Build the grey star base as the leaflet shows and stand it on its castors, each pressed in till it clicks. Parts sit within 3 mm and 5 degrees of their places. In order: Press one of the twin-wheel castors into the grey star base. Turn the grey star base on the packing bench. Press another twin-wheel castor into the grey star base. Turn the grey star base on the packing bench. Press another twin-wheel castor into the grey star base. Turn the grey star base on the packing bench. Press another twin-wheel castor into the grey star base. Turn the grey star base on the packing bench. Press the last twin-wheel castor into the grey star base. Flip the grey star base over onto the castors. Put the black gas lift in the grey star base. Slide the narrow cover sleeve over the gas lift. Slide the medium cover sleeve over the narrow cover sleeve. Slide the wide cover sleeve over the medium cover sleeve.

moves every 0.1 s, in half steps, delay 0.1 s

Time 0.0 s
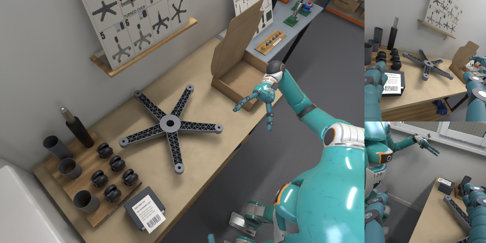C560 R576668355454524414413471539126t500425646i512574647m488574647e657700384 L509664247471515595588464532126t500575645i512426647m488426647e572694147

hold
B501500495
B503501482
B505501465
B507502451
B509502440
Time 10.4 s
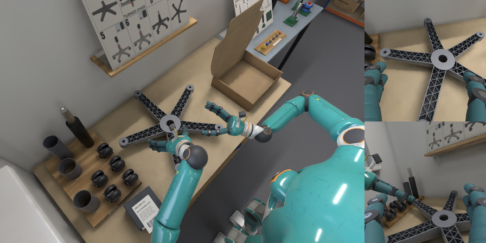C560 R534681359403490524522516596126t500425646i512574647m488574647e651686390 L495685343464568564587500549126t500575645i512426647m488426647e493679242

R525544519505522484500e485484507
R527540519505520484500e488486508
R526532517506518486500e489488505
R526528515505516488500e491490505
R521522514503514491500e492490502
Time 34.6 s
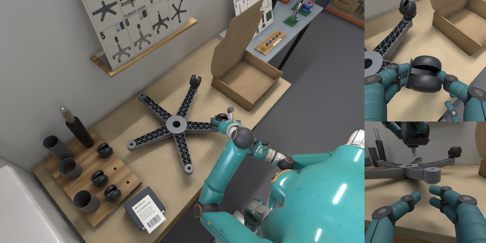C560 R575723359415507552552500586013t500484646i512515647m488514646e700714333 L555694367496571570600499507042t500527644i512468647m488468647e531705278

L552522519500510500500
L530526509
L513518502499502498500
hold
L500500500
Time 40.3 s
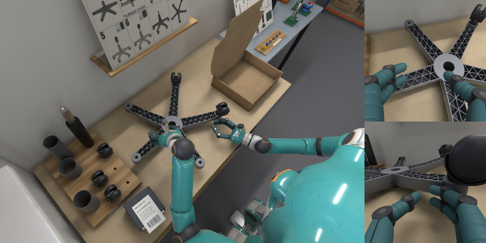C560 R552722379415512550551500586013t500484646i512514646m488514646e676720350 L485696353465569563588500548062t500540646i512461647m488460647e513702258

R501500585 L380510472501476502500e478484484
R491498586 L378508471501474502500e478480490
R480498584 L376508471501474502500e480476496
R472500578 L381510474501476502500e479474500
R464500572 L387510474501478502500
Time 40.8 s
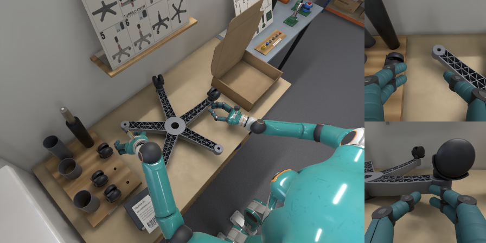C560 R549722403414512549550500587013t500484646i512515647m488514646e675712363 L450699345451569554574500567062t500540646i512461647m488460647e506697255

R459500569 L401516476501482502500
R457500557 L428518485501488502500
R462500547e457482530 L455522489
R473500535e467484523 L480514496
R482498524e477490513 L496504499
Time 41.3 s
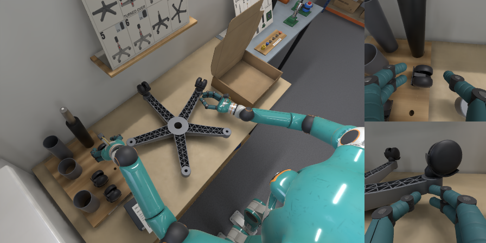C560 R539722419414512549550500587013t500484646i512515647m488514646e663708373 L429703340445569548566500575062t500540646i512461647m488460647e503691256

R491500511e487496506
hold
hold
hold
R522500483 L495524504500498500500
R549500464 L489550505500496500500
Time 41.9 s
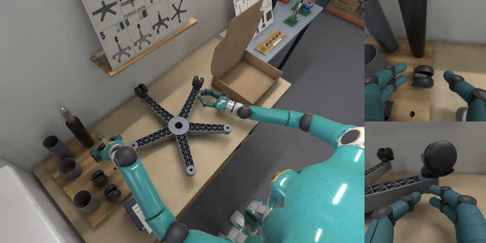C560 R537722421414513550550500587013t500484646i512515647m488514646e660707374 L429703340445568548566501575062t500540646i512461647m488460647e503691256

R578502447 L489560505500496500500
R595498435 L491554505
R603500428 L493550504
R604500424e605502432 L493540504501498502500
R598500419e598502419 L497522503
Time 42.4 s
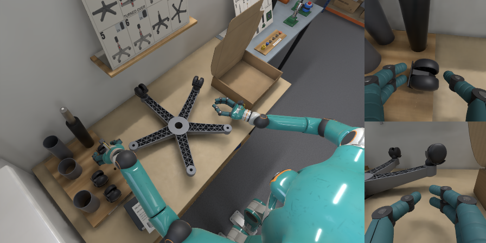C560 R559722406414513550550500587013t500484646i512515647m488514646e683707366 L426718341444568546564500577062t500540646i512461647m488460647e505694258

R590502413e589502408
R569504397503500503500
R541504383
R511506379504502505500
R490506386504502505500
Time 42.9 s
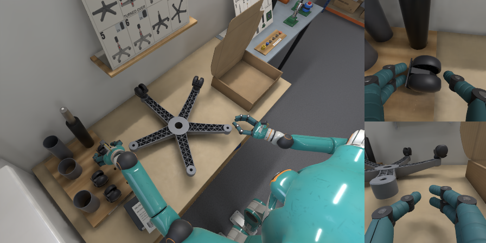C560 R580722379414511550550500586013t500484646i512515647m488514646e704709340 L426720342443568546563501577062t500540646i512461647m488460647e506695258

R485504410502500506500
R489502438501500504500
R494502468 L500500500
hold
hold
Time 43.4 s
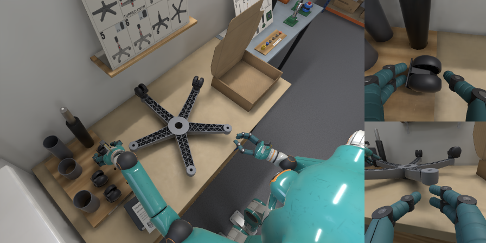C560 R577723358415507552552500585013t500484646i512515647m488514646e702715319 L426720342443568546563501577062t500540646i512461647m488460647e506695258

hold
R500502500
Lt500496500i500504500m500504500
R500500500 Lt500495500i500505500m500505500
Lt500495500i500505500m500505500
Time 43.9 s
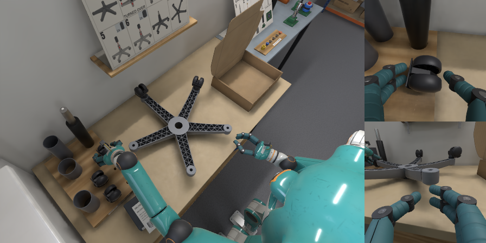C560 R577723358415507551552500586013t500484646i512515647m488514646e702715319 L426720342443568546563501577061t500540646i512461647m488461647e506695258

Lt500495500i500505500m500505500
Lt500495500i500505500m500505500
Lt500495500i500505500m500505500
Lt500500499i500500499m500505500
Lt500501500m500505500
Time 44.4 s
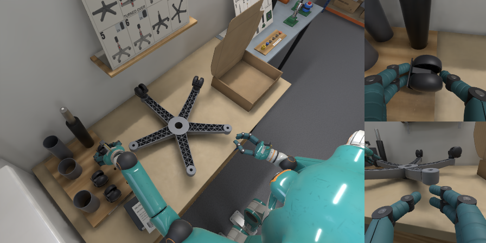C560 R577723358415507551552500586013t500484646i512515647m488514646e702715320 L426720342443568546563501577048t500533646i512467647m488468647e506695258

Lt500499500i500502500m500501500
Lt500484497i500512498m500510498
Lt500470490i500523494m500521494
Lt500462483i500530490m500530490
L501496502t500465484m500531489
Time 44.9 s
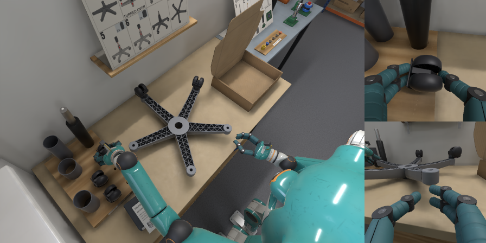C560 R577723358415507551552500586013t500484646i512515647m488514646e702715320 L426720342443568546563501577044t500530645i512468647m488469647e506695258

L501476502t500466485i500532489m500532488
L501450502502502499500
L509426503502506499500t500468486i500533489e482476495
L523414506500510500500e481474493
L544414507499514498500e487484493
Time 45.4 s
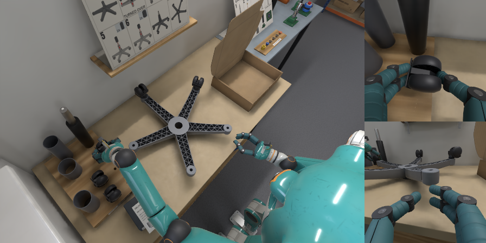C560 R577723358415507551552500586013t500484646i512515647m488514646e702715320 L427711342444568548565500576042t500527644i512468646m488469647e504692258

L569428512499518498500e494498494
L593452517499520498500e504514492
L613474521499522498500e515524493
L623488525499522498500e520530498
L623492525499522498500e522528504
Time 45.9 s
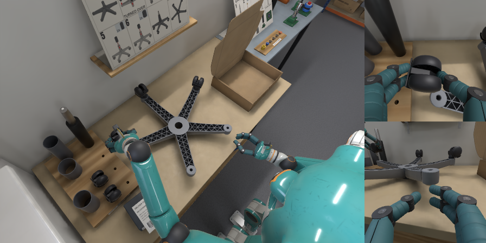C560 R577723358415507551552500586013t500484646i512515647m488514646e702715320 L449694346453569556577500564042t500527644i512468646m488469647e504693256

L625496524499522498500e523526507
L625492524499520498500
L625494524499520498500
L623492525499520498500
L625494524499522498500
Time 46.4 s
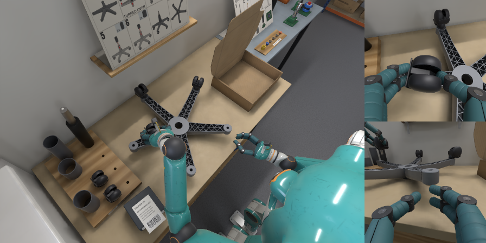C560 R577723358415507551552500586013t500484646i512515647m488514646e702715320 L483692353466569564588500548042t500527644i512468646m488469647e510700258

L625492524499522498500e524510530
L625492524499522498500e525506532
L623492525499522498500e531504539
L621492525499520498500e534502542
L621494525499520498500e536502543
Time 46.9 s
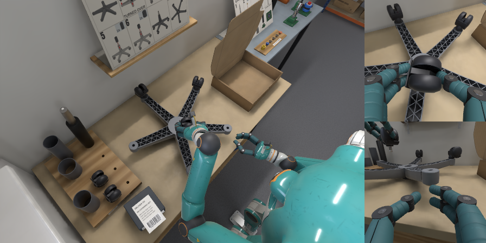C560 R577723358415507551552500586013t500484646i512515647m488514646e702715320 L518690359480570569596499529042t500527644i512468647m488469647e518702267

L620494523499520498500t500468487e538500543
L616496523499520498500e540498542
L609504521499520498500e540502534
L600514519499518498500e537506526
L587524517500516500500
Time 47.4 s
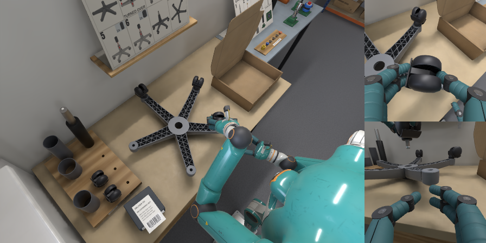C560 R577723358415507551552500586013t500484646i512515647m488514646e702715319 L551690366494570571599498511042t500527644i512468647m488469647e529702279

L574534515500514500500
L551538509501510497500
L528536504
L511522501500502500500
hold
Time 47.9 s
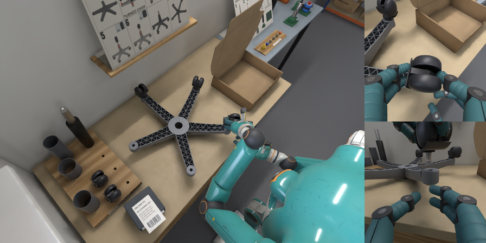C560 R577723358415507551552500586013t500484646i512515647m488514646e702715320 L568698369502570571600497501042t500527644i512468647m488469647e537707279

L500500500
hold
R498502501 L500500500
R489512505499500498500 L498504501
R480522510496500495500 L498510501499500503500t500469488i500533488m500533487
R475526514496500493500 L498510501
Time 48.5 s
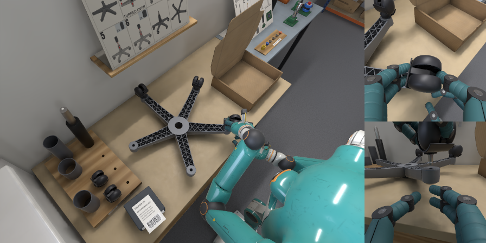C560 R575726359415509551551500586013t500484646i512515647m488514646e699717322 L568700369501570571600498500042t500527644i512468646m488469647e537707279

R476524516496500495500 L500506500
R476516516 L500508500
R474508517499500498500 L500512500
R471504515e472512519 L500514500
R475502514 L500518500
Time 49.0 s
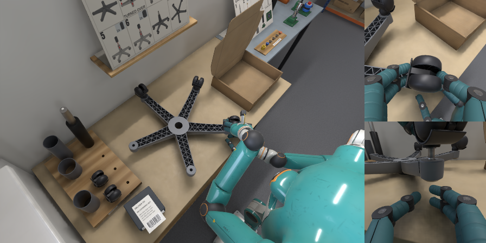C560 R568729363415512551551500586013t500484646i512515647m488514646e694719328 L568703369501570571600498500042t500528644i512468646m488469647e537708278

R484498509 L500520500
R495498504 L500522500
R500496500 L500524500e494508487
R502494499 L497528499
R500490500 L497534499
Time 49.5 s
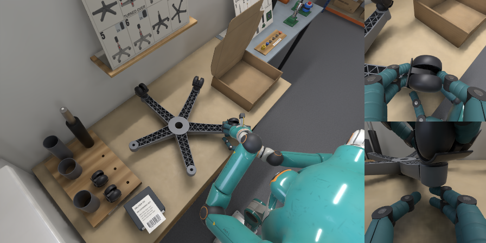C560 R566730365415513551551500586013t500484646i512515647m488514646e690721331 L569708369501570572600499500042t500528644i512469646m488469647e537710275

R498486501i500499499 L496540499
L494540500t500465484i500530490m500530490
L493536498
R498490501 L493518498
R500498500 L494504500
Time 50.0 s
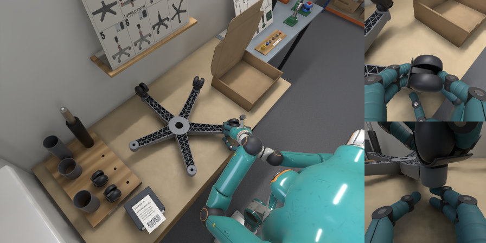C560 R566730365415513551551502586013t500484646i512515647m488514646e690721331 L569709369500569573600500500042t500529644i512469646m488469646e537711274

R514500491 L494496500
R528502483 L494490500
R534496475503500501500 L485492500
R530488470504500507500 L475494499
R509486476504500505500 L466494498502498499500
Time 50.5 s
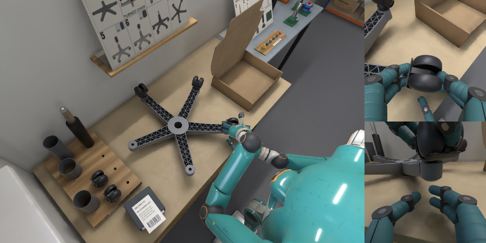C560 R571728361415510551551500586013t500484646i512514646m488514646e695719325 L567707369501571571600499500042t500528644i512469646m488469647e537710275

R487486485 L466494498e478494490
R477484488 L466496498500498500500
R478486490 L468496499
R487492493 L481496500
L493498498
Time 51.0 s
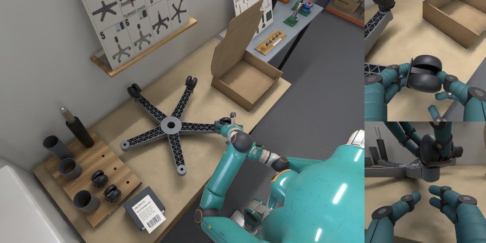C560 R568723357414508551551500586013t500484646i512514646m488514646e693720323 L559705369501570571600498501042t500527643i512468647m488469647e532709273

hold
hold
L500506500t500474491i500524493m500524493
L500512500t500491498i500509499m500508499
L498510501t500501500i500499500m500499500
R496500499500502500500 L497502499500498500500t500502500i500498500m500498500
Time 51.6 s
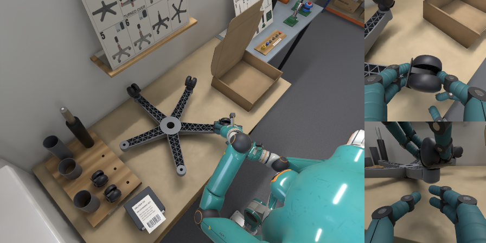C560 R568723357414508551551500586013t500484646i512514646m488514646e693720323 L559707368501570571600498500043t500529644i512468647m488469647e532709272

R478498490500508500500 L496480495t500502500i500496500m500496500
R456498480499514498500 L497454490t500503500i500496500m500495500
R441496472496520495500 L493436483500498500500t500508501i500494500m500493500
R435496472496522495500e404532440 L483436474500496500500t500509501m500495499
R438496488497516497500e410524454 L452456458500488500500m500497499
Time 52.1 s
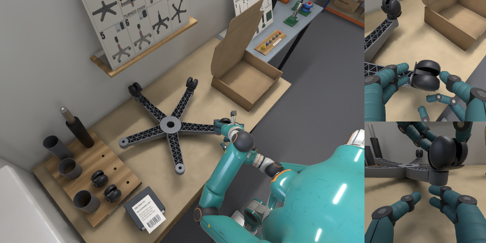C560 R558722353421510561561500579013t500484646i512514646m488514646e675728313 L557696366499570571600499502056t500536644i512462647m488462647e530705276

R445496506497512497500e426516483 L420480445500482500500t500503501m500499500e461502462
R463500522e450510507 L406500439500480500500e459510442
R476498530 L399506437501478502500e463512434
R494500533 L399510437500478500500e469512432
R509500535 L399508437500478500500e472510431
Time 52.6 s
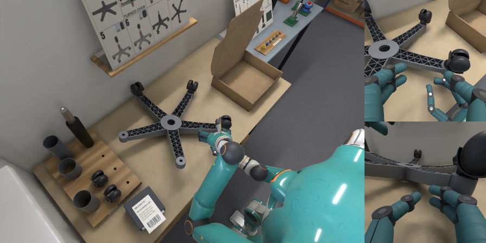C560 R547722356426513566567500574013t500484646i512514646m488514646e664730313 L536693352488570571598499518063t500541646i512460647m488460647e522707265

R518500545500492500500 L401508437499476503500e476506430
R522500558500484500500 L401508437499476503500e478504429
R523500573500474500500 L399508439501478502500e482504430
R520500584500470500500 L399510437500478500500e485504431
R514496592500480500500m500501501 L401508438500478500500e487500437
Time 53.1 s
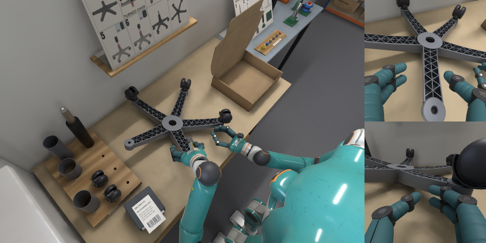C560 R551722370419513557558500582013t500484646i512514646m488514646e673727331 L508695334473569567592499538063t500541646i512460647m488460647e515709245

R511496597 L399508437501478502500e491498438
R502500596 L399508437501476502500e492496442
R493500592e493464571 L399508437501476502500
R482500589e481460579 L401508438501478502500
R473500588e468462571 L401508438501478502500
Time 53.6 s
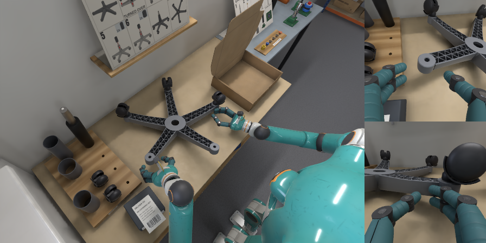C560 R552722398414512550550500587013t500484646i512514646m488514647e676714361 L477697315457569559581500559063t500541646i512460647m488460647e512708225

R462500581e456466562 L401510437500478500500
R454498575e448470556 L399508437500478500500
R454502562e447480539 L409512444501480502500
R460500552e453482531 L422514451501484502500
R470498537e464480526 L443518463499490503500
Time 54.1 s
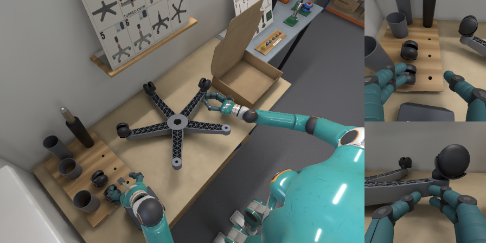C560 R541722418414513549550500587013t500484646i512514646m488514647e663707374 L450700298447568550568499573063t500541646i512460647m488460647e511705217

R481500525500502500500e476486518 L466522477
R490500514 L484512488
hold
hold
hold
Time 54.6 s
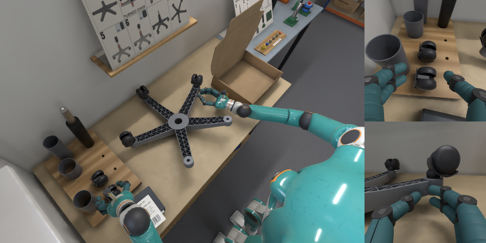C560 R537722423414512550550500586013t500484646i512514646m488514647e659705376 L443703294445568548566500575063t500541646i512460647m488460647e512705215

R524500482 L499526504500496500500
R549500464 L499552509
R576502447 L499560509500496500500
R593498436 L496554508
R603500426 L496550508
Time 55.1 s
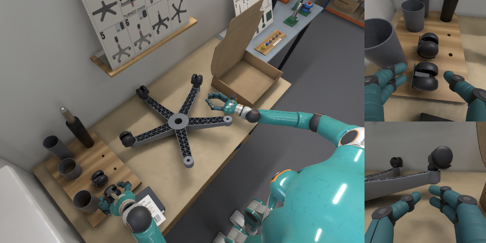C560 R550722414414513550551500586013t500484646i512514646m488514647e670705373 L442714295444568547564500577063t500541646i512460647m488460647e515709216

R604500424e608500435 L495540506
R599500421e599502421 L497520503
R592502413501498502500e592502411 L498506501
R567504400501500504500e570514401
R542504386503500503500e545526390
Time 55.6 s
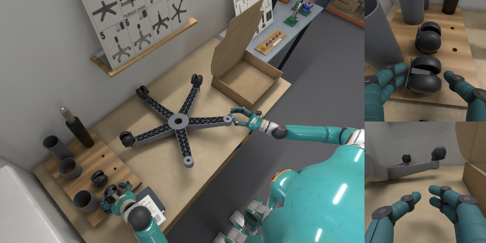C560 R577722391414513550550500586013t500484646i512514646m488514647e699705355 L441721296443568547564500577063t500541646i512460647m488460647e518711217

R513504381504500505500e518538390
R492506385504502505500e495542397
R487506410503502503500
R489502438501500504500
R495504470
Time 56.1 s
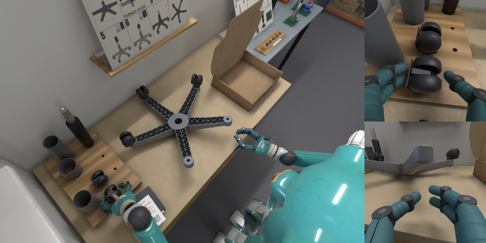C560 R578723363415508552552499585013t500484646i512514646m488514647e703713328 L441720296443568547564500577063t500541646i512460647m488460647e518712217

R497500490
hold
hold
R502480506504494505500
R504456513506490513500
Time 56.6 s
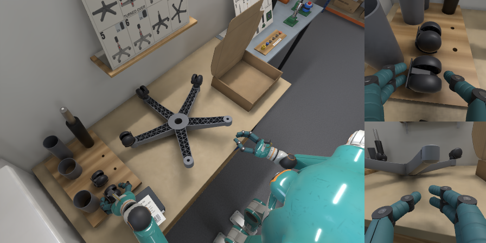C560 R578722361414507551551500586013t500484646i512514646m488514647e702714324 L441720296443568546564501577063t500541646i512460647m488460647e518712217

R504438520508486519500
R502426520508484520500
R500422521510482520500
R494426523510482520500
R478434524506486513500
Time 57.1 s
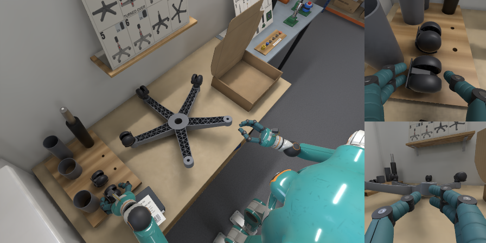C560 R578703366408488537538500593013t500484646i512514646m488514647e705711328 L441720296443568546564501577063t500541646i512460647m488460647e518712217

R461446523502488506500
R452470521499492498500
R453492517498496492500
R465512509496498489500
R478524503496500487500
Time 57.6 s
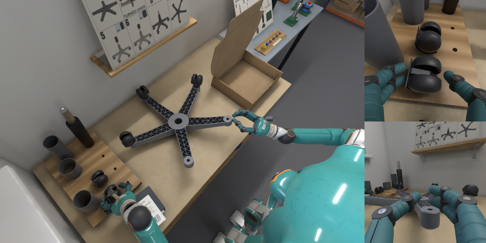C560 R568694371405487529530500596013t500484646i512514646m488514647e699705354 L441720296443568546564501577063t500541646i512460647m488460647e518712217

R491528497496502487500
R502528493496504489500
R508528491497504490500
R510528491497504490500
R508528491498506492500
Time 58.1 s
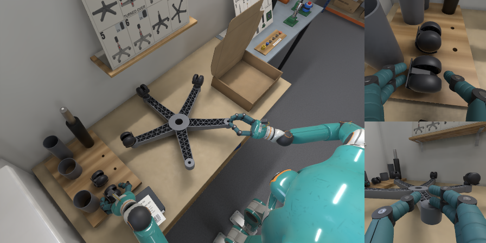C560 R567702369405498532532500595013t500484646i512514646m488514647e696702361 L441720296443568546564501577063t500541646i512460647m488460647e518712217

R508528491498506492500
R508528491498506492500
R510524491498506494500
R522510489501504502500
R535498483502502508500e539508442
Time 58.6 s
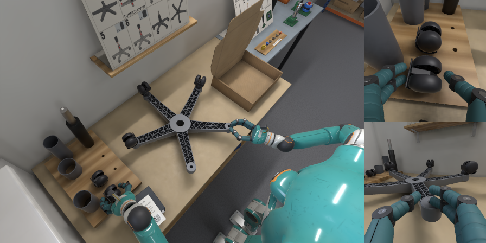C560 R569709367407504537537500593013t500484646i512514646m488515647e697704359 L441720296443568546564501577063t500541646i512460647m488460647e518712217

R544496480502504508500
R545504478501506504500
R537522478499508498500
R524536482498510494500
R508546487498512494500
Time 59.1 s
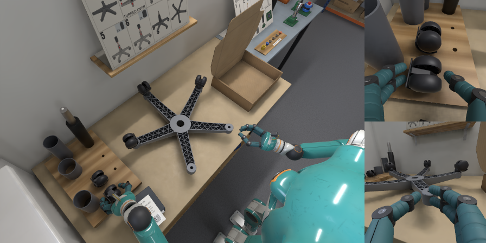C560 R581713361410502543543500590013t500484646i512514646m488515647e708705341 L441720296443568546564500577063t500541646i512460647m488460647e518711217

R499548490498514494500
R496542493496512495500
R496534493496508495500
R499518496
hold
